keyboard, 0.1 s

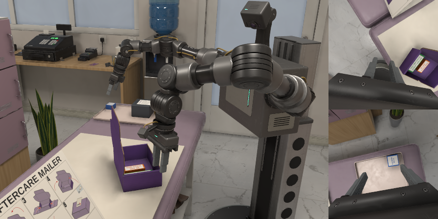R -308 600 1884, -36 93 9, 25 0 97, 93. L -9 540 914, -9 100 -3, -53 -3 85, 34. Base. Camera 736, 0 36 93, 100 -1 0

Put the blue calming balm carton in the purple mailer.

R> a4 f1 w13 e1
